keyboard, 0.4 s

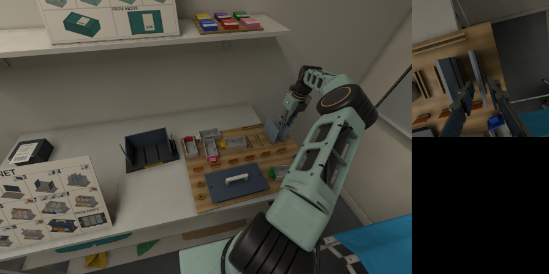R 409 627 668, -1 100 4, 97 0 25, 30. Base. Head -12 47. Camera 740, 0 73 68, 100 0 0

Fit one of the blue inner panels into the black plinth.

> x30
